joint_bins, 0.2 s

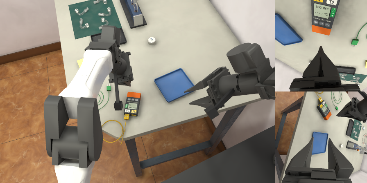R joints 16 -27 149 16 76 99, 322 -137 172, 56 41 -72, 77 7 63, 36. L joints 31 54 57 45 80 14, 507 -12 74, 26 -36 -90, 35 90 -26, 0. Camera 64 112 760, 50 -17 -85, -42 -91 -6

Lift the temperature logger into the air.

128 128 128 128 128 128 122 132 121 144 121 138 118 139
